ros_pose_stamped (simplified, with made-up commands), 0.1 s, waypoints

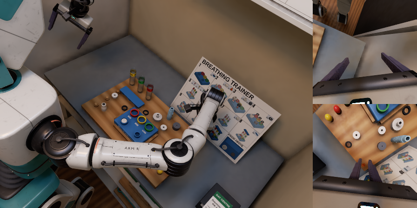R 508 -493 89, -1 1 -100, 84 54 0, 26. L 455 194 271, -12 44 -89, -30 84 45, 128. Base. Camera -121 -554 993, 57 25 -78, 55 -82 14
right_pose: {position: {x: 0.5078, y: -0.4933, z: 0.0885}, orientation: {x: -0.481, y: -0.877, z: -0.002, w: 0.005}}
right_gripper: {position: 0.0256}
left_pose: {position: {x: 0.4546, y: 0.1940, z: 0.2714}, orientation: {x: 0.161, y: -0.959, z: -0.232, w: 0.022}}
left_gripper: {position: 0.1280}
base: {forward: 0.0000, left: 0.0000, turn_left: 0.000}

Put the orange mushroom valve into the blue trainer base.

right_pose: {position: {x: 0.5223, y: -0.5221, z: 0.0745}, orientation: {x: -0.481, y: -0.877, z: -0.003, w: 0.002}}
left_pose: {position: {x: 0.4545, y: 0.1940, z: 0.2715}, orientation: {x: 0.158, y: -0.959, z: -0.233, w: 0.023}}
base: {forward: 0.0000, left: 0.0001, turn_left: 0.000}
